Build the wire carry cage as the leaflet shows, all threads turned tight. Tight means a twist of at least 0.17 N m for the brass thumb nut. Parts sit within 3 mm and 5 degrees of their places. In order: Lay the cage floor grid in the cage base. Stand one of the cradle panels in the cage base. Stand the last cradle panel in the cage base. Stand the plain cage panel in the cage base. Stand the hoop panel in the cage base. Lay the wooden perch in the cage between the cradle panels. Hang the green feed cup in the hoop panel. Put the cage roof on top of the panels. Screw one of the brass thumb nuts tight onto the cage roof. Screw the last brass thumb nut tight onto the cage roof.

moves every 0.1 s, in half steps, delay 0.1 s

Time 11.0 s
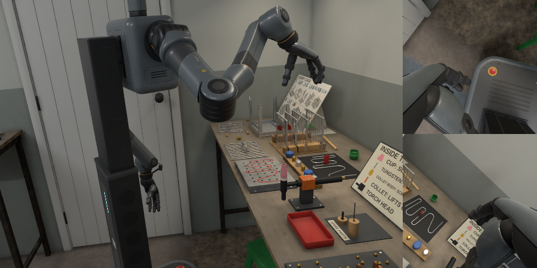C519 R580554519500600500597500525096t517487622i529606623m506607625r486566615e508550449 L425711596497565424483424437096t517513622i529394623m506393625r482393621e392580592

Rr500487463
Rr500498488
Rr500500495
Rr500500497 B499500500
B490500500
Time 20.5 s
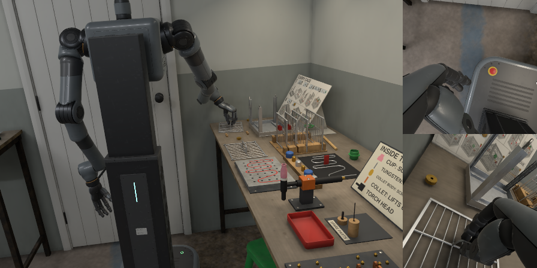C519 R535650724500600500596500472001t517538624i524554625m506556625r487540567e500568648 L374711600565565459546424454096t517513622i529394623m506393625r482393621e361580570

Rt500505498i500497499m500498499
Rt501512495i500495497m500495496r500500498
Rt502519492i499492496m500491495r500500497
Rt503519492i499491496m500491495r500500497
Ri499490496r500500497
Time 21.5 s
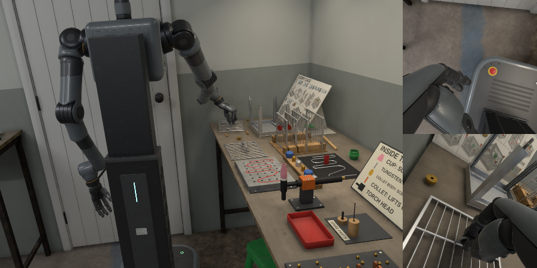C519 R535650724500600500596500472000t516545622i524550624m506552623r487540559e500568648 L374711600565565459546424454096t517513622i529394623m506393625r482393621e361580570

R500496500
Rt503515493
Rr500501499
hold
Rr500501499
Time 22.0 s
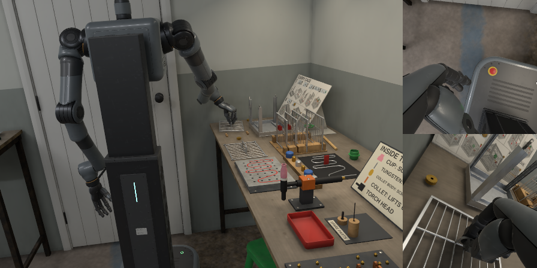C519 R535650724500600500596500472000t515545622i524551624m506552623r487542557e500568648 L374711600565565459546424454096t517513622i529394623m506393625r482393621e361580570

R500488500
R500470500
R500446500e535500477
R499422498
R499402498
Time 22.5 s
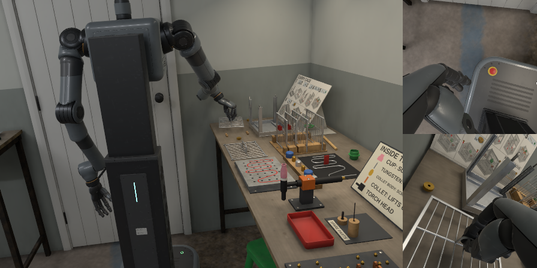C519 R535639724500600500596500472000t515545621i524552625m506552623r486543556e507568643 L374711600565565459546424454096t517513622i529394623m506393625r482393621e361580570

R500392500501500502500
R504390499
R509390495
R522396489499498504500t504515494e539480490
R543404483498496507500e548474485
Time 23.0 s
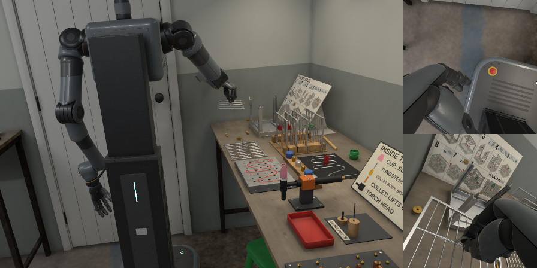C519 R537610723498600501596502473000t516546621i524552625m506552623r486543556e516565639 L374711600565564459546424454096t517513622i529394623m506393625r482393621e361580570

R564422472497494511500
R583442464497492516500
R594464458497490518500
R600482457500488519500i499489495
R602494456500490519500
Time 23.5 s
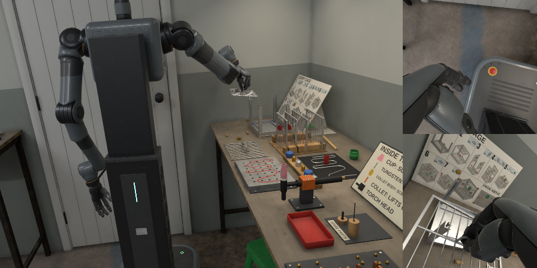C519 R556597715486599499597513480000t516546622i524552625m506552623r486543556e526561632 L374711600565565459546424454096t517513622i529394623m506393625r482393621e361580570

R600498457499490517500
R596500458499490517500e533472473
R592504459499490517500
R577508466500492515500
R557516474501494510500i499490496
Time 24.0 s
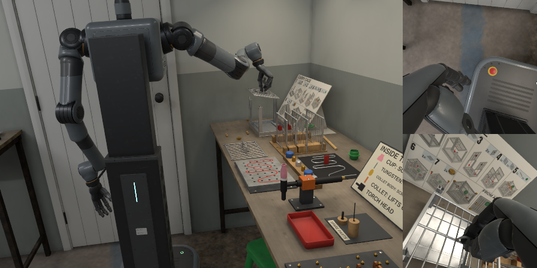C519 R583598703468595496594531490000t516546622i524551624m506552624r486543556e536553624 L374711600564565459546424454096t517513622i529394623m506393625r482393621e361580569

R533516486
R513506494
hold
hold
hold
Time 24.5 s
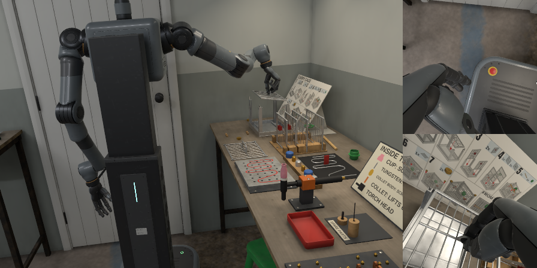C519 R588600701467594496594533491000t516546622i524552625m506552624r486543556e537552624 L374711600565565459546424454096t517513622i529394623m506393625r482393621e361580569

hold
hold
hold
R495510504498498501500
R494522506494498500500
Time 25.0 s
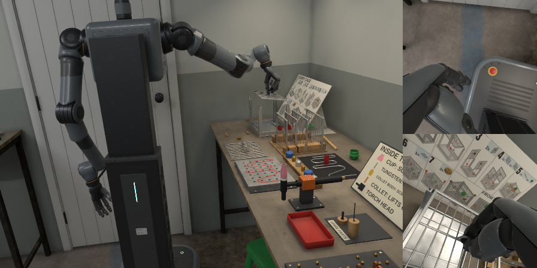C519 R587601701466594495594533492000t516546622i524552625m506552624r486543556e537553625 L374711600564565459546424454096t517513622i529394623m506393625r482393621e361580569

R495516506
hold
hold
hold
hold
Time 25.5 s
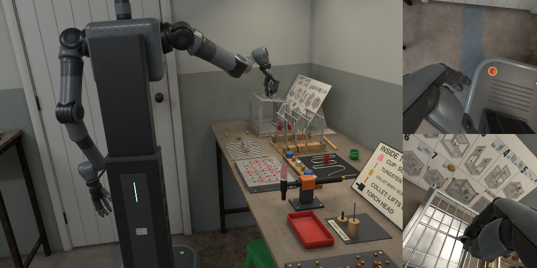C519 R587603701467594493594533491000t516546622i524552625m506552624r486543556e536553626 L374711600564565459546424454096t517513622i529394623m506393625r482393621e361580569

hold
R498500501
R498502501497500499500
R500508500
R500514500
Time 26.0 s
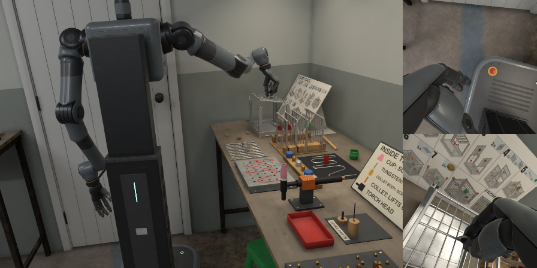C519 R587604701467594492594532491000t516546622i524552625m506552624r486543556e535553627 L374711600564565459546424454096t517513622i529394623m506393625r482393621e361580569

R498528501
R498542501
R500556500
R500562500
R498566501
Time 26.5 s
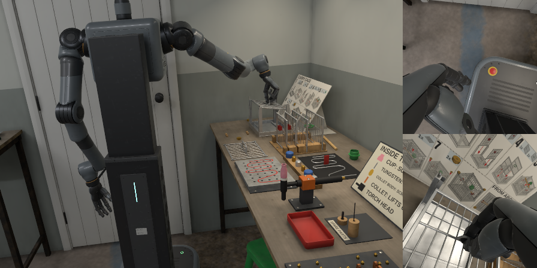C519 R587617702467594492594532491000t516546622i524552625m506552624r486543556e532556629 L374711600564565459546424454096t517513622i529394623m506393625r482393621e361580569

R498564501
R498564501
R500560500
R500536500
Rm500492496
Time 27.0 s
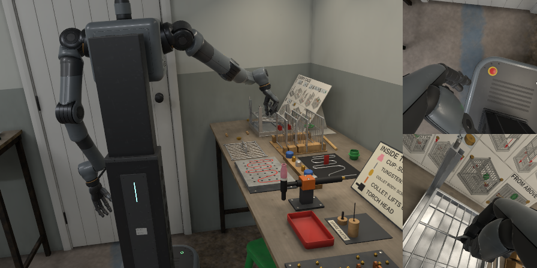C519 R587633702467594492594533490000t516546622i524552625m506552624r486543556e527557636 L374711600564565459546424454096t517513622i529394623m506393625r482393621e361580569

hold
hold
hold
R502530499
R501558497502498499500
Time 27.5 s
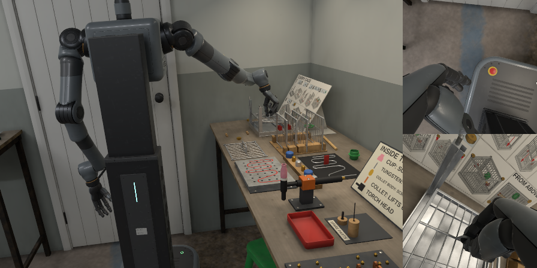C519 R587636701467594492594532490000t516546622i524552625m506552623r486543556e526557638 L374711600564565459546424454096t517513622i529394623m506393625r482393621e361580569

R497554499
R496534501
R494520502500500500500
R496512499
Re499496503
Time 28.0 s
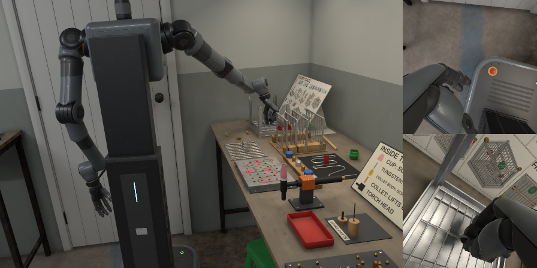C519 R586646701467594492594533492000t516546622i524552625m506551623r486543556e520555648 L374711600565565459546424454096t517513622i529394623m506393625r482393621e361580569

hold
hold
hold
R498498501t502511495i499492497m500494497
R498496501t501504499i500497499m500498499
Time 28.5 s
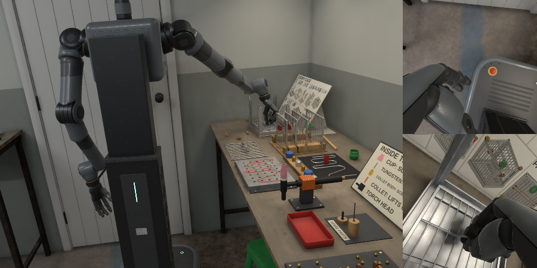C519 R586646701467594492594532491000t516546622i524552625m506551623r486543556e521555647 L374711600564565459546424454096t517513622i529394623m506393625r482393621e361580569

Rt500499500i500501500m500501500e498500501
Rt500499500i500501500m500501500e494500506
R498496501t500498500i500501500m500502500e496502501
R498492501t500491501i501507500m500507500r500499505e503508489
R498468501t501484501i501511499m500513500e517520459
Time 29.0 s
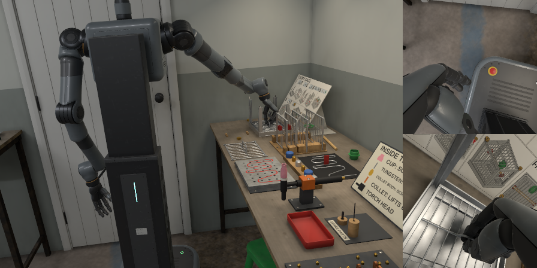C519 R586645702467594492594533492000t516542622i524556625m506556624r487542557e520556646 L374711600564565459546424454096t517513622i529394623m506393625r482393621e361580569

R500438500t501483501i501514500m500517500r500500506e529526437
R503408497t501488501i501513499m500515499r500499505
R501394497t500493501i501509499m500510499r500499505
R501388497t500497500i500503499
R497390499i500498500m500497500
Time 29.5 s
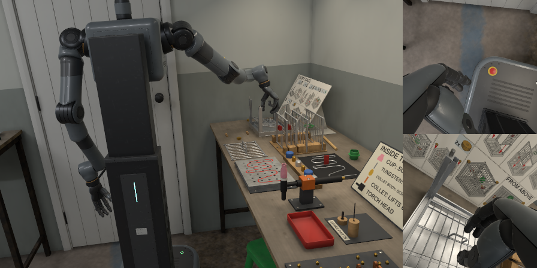C519 R586621701468594493594532492034t517524624i526574624m506577624r487541566e528560631 L374711600564565459546424454096t517513622i529394623m506393625r482393621e361580570

R497392499m500494501
R501398489500498500500i500497501m500494501
R502430451501496497500
R502464411504494492500i500499500
R502490391505492488500
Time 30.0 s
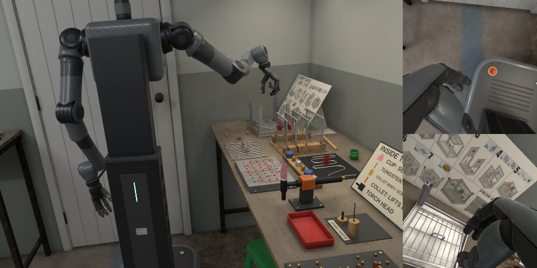C519 R586599692472596494596528495029t517524623i526570625m506570625r487541566e533561617 L374711600565565459546424454096t517513622i529394623m506393625r482393621e361580570

R502500386505492488500
R502506386505494488500e486516374
R502506391505494488500e479508377
R502506391504492486500
R502506391504492486500e452510393
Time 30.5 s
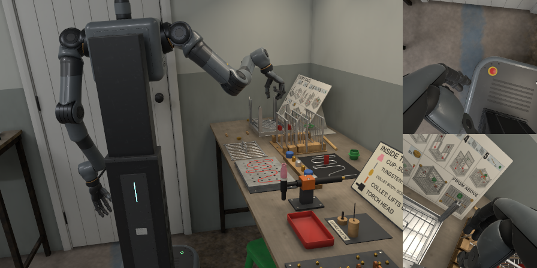C519 R587600665483599497599517502029t517524623i526570625m506570625r487541566e530565589 L374711600565565459546424454096t517513622i529394623m506393625r482393621e361580570

R502508391505492488500e444506400
R502510393503492489500
R503512396502494487500
R503514407503494489500
R501520429501496491500
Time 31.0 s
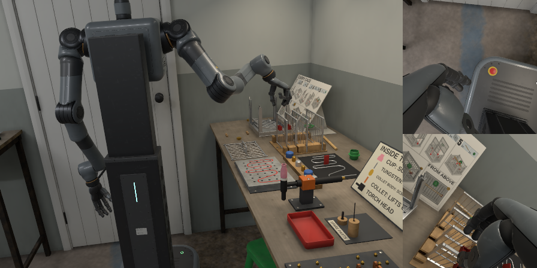C519 R589603633497600500599503510029t517524623i526570625m506570625r487541566e512564558 L374711600565565459546424454096t517513622i529394623m506393625r482393621e361580570

R500524452502498493500
R501518475
hold
hold
hold
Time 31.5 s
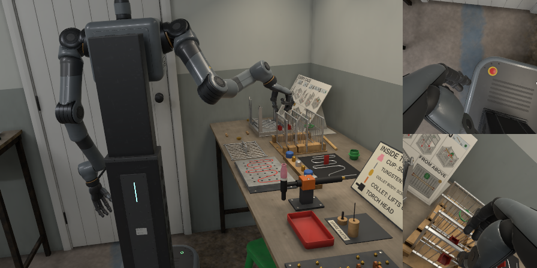C519 R589606627500600501599500511029t517524623i526570625m506570625r487541566e506564553 L374711600565565459546424454096t517513622i529394623m506393625r482393621e361580570

hold
hold
R501520502500498500500t500504500i500495500m500495500
R503540503
R503544503t500504500i500495500m500494500e498506507
R501534502t500503500i500495500m500494500
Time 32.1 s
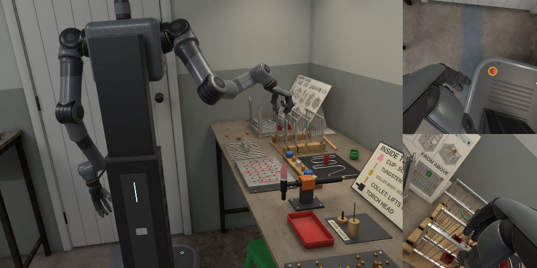C519 R589610627500600500599500512023t517527623i525566625m506566625r487541566e506565554 L374711600565565459546424454096t517513622i529394623m506393625r482393621e361580570

R500518500t500503500i500495500m500494500
R500506500t500503500i500495500m500494500
Rt500504500i500495500m500494500
Rt500504500i500495500m500494500
Rt500504500i499495500m500494500
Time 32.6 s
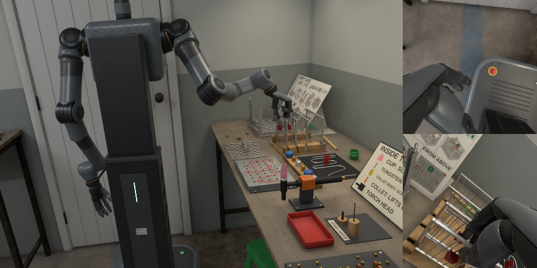C519 R589615627500600501599500512009t517532623i524558625m506556625r487541566e506565555 L374711600565565459546424454096t517513622i529394623m506393625r482393621e361580570

Rt500504500i499494500
Rt500504499i500497499m500497498
Rt502516495i499493497m500492495r500500498
Rt503526489i499489494m500487492r500500497
Rt504529487i499487494m500486492
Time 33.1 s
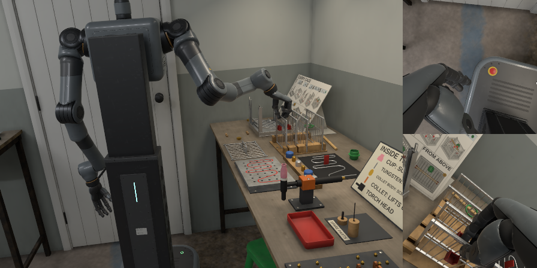C519 R589615627500600501599500512001t517535623i524553624m506553625r487541565e506565555 L374711600565565459546424454096t517513622i529394623m506393625r482393621e361580570

Rt504529487i499486494m500484492r500500497
Rr500500497
R498496501m500484491
R500482500r500500497
R502462499
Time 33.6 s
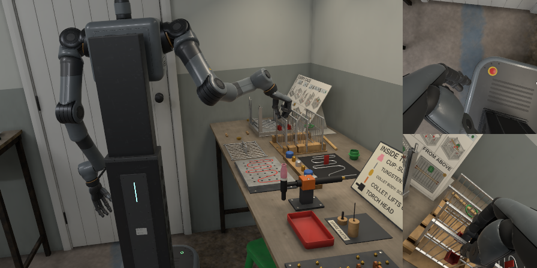C519 R589614627500600500599500512000t516536623i524553624m506552625r487541560e506565554 L374711600564565459546424454096t517513622i529394623m506393625r482393621e361580570

R500434500
R498412501r500501498
R500400500e526474490
R500396500e531472491
R500394500r500501499e532474496
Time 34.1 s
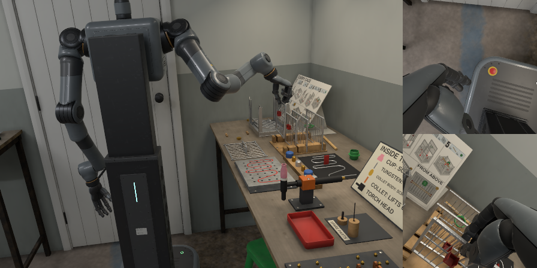C519 R589591627500600501599499512000t517536623i524553624m506552625r487542557e511559552 L374711600565565459546424454096t517513622i529394623m506393625r482393621e361580570

R501394504e534476502
R500394513498494501500e541476510
R498398526498488501500e547474517
R498412547500480500500e552474526
R499430563501472502500e554476533
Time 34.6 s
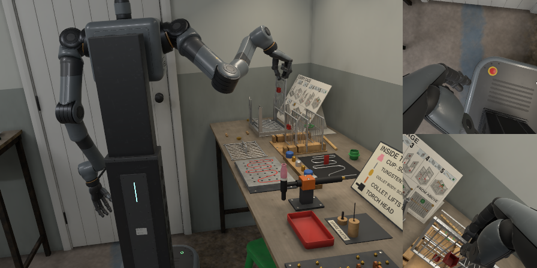C519 R589566631500600500598500519000t517536623i524553624m506552625r486542557e519554554 L374711600565565459546424454096t517513622i529394623m506393625r482393621e361580570

R498456574501466502500
R498478576501464502500
R497494578501464502500
R495502579500464500500
R495504577502464499500
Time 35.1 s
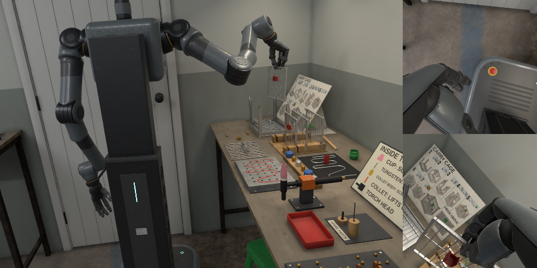C519 R588559652498600500587502549000t517536623i524553624m506552625r486542557e532549564 L374711600564565459546424454096t517513622i529394623m506393625r482393621e361580570

R496502576503464501500e528484537
R497502578503464501500e529482539
R497504578503464501500e528484544
R497504578503464501500e527484548
R495504579503464501500
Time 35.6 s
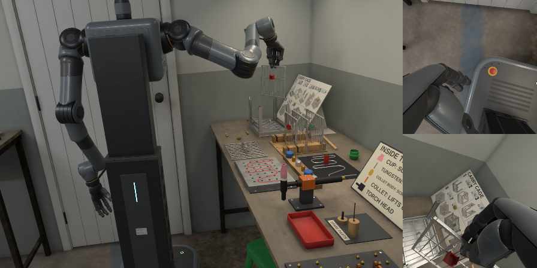C519 R587560673497600500566502575000t517536623i524553624m506552625r486542557e540545575 L374711600565565459546424454096t517513622i529394623m506393625r482393621e361580570

R495504577503466501500
R495504577503466501500
R495504579503464501500
R497504578503464501500
R495504579503464501500
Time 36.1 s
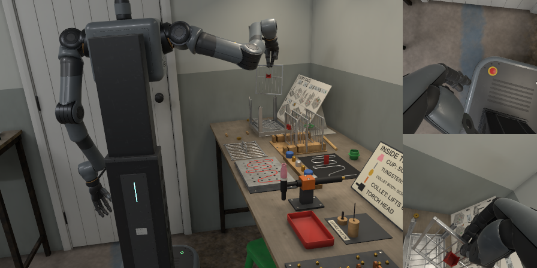C519 R586562696496600499534502594000t517536623i524553624m506552625r486542557e547538595 L374711600565565459546424454096t517513622i529394623m506393625r482393621e361580569

R495504579503464501500
R495504579503464501500
R495504579504464501500
R495506579504464501500
R494510575503466501500
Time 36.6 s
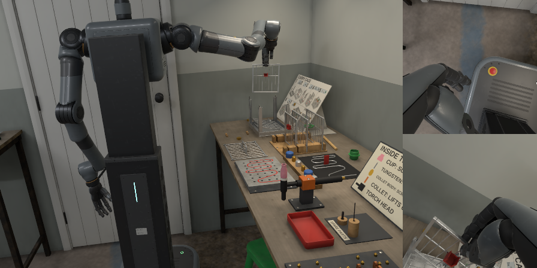C519 R586564717494600499501501600000t517536623i524553624m506552625r486542557e547533618 L374711600564565459546424454096t517513622i529394623m506393625r482393621e361580569

R493516559503474501500
R493520540502482499500
R497512518
R499502503
hold
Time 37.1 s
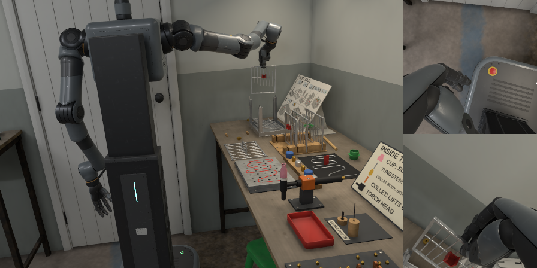C519 R585567727494600499487500599000t517536623i524553624m506552625r486542557e543532632 L374711600565565459546424454096t517513622i529394623m506393625r482393621e361580569

R499498498
R501498502500498500500
R499504504500494500500
R497510505499490503500
R495512506499490503500
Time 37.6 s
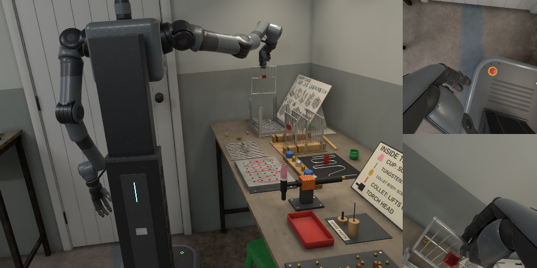C519 R585569727493600499483500599000t517536623i524553624m506552625r486542557e542531635 L374711600564565459546424454096t517513622i529394623m506393625r482393621e361580569

R497512503501492502500
R498512501
R497512499
R499508498
hold
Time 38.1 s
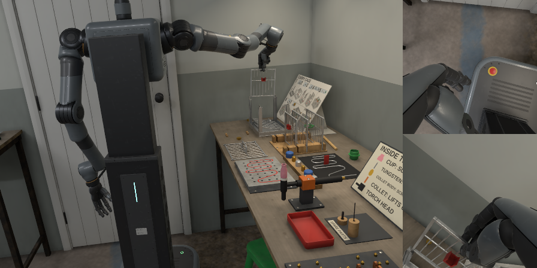C519 R585573728492600499479499598000t517536623i524553624m506552625r486542557e541532637 L374711600564565459546424454096t517513622i529394623m506393625r482393621e361580569

hold
hold
R496500499
R494502500
R496504499
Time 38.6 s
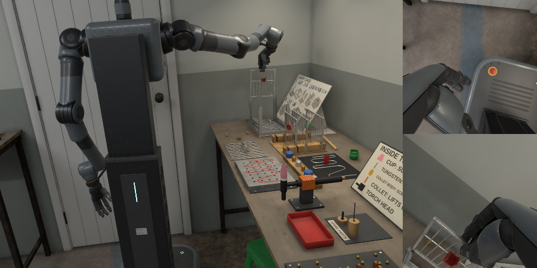C519 R584573728493600499479499598000t517536623i524553624m506552625r486542557e541532636 L374711600564565459546424454096t517513622i529394623m506393625r482393621e361580569

R500506500
R504504501
R507500502
hold
hold
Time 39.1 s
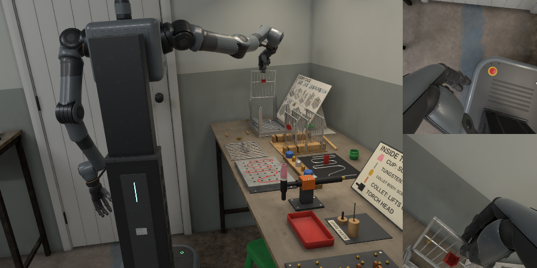C519 R585575728492600499479499598000t517536623i524553624m506552625r486542557e540532638 L374711600564565459546424454096t517513622i529394623m506393625r482393621e361580569

hold
R499500498
R500504500
R500506500
R498506501
R496508499499500498500
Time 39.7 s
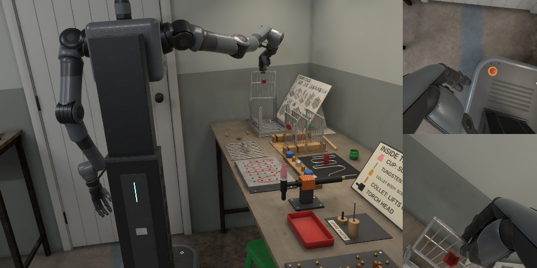C519 R585576728492600499479499598000t517536623i524553624m506552625r486542557e540532638 L374711600564565459546424454096t517513622i529394623m506393625r482393621e361580569

R493506498
R495502497
hold
hold
R494514495503500497500
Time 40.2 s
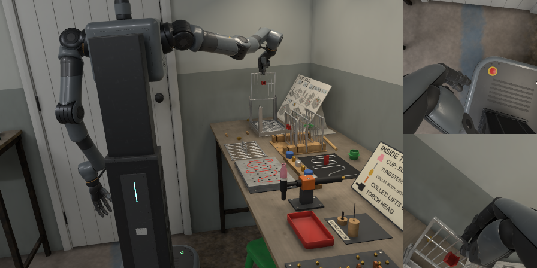C519 R585577728493600499479500598000t517536623i524553624m506552625r486542557e540534637 L374711600564565459546424454096t517513622i529394623m506393625r482393621e361580569

R491534490506500494500
R491554486508500493500
R494566487507500496500
R495580491
R497588499502500499500
